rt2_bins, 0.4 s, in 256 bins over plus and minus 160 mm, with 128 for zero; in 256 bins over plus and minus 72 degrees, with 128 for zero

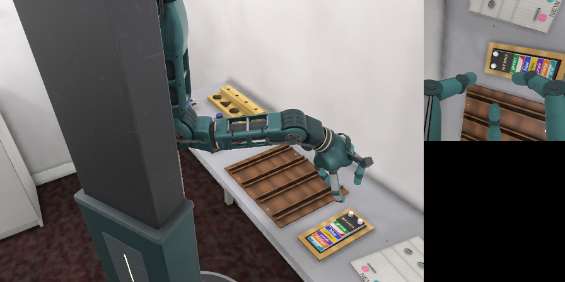R 264 -343 121, 16 -31 -94, -61 71 -34, 59, tips 0 -38 152, 33 19 152, -33 19 153. Base. Camera -450 -433 752, 67 46 -58, 53 -85 -5

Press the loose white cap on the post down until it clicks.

1 128 128 128 128 128 128 152 128 128 128 128 128 128 128 128 128 128 128 128
